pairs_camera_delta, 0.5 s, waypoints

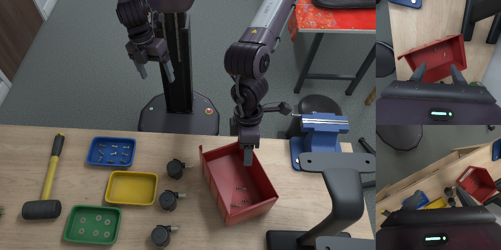R -93 -149 916, 23 68 70, 87 18 -46, 91. L 160 72 819, 10 72 69, -6 69 -72, 62. Camera 936, -4 -55 -83

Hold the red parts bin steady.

R: position x=+41 y=+47 z=-2 rotation rx=-3.4 ry=+20.2 rz=+6.6 grip=-8 | L: position x=+0 y=+2 z=+0 rotation rx=+0.1 ry=-0.1 rz=+0.0 grip=-36
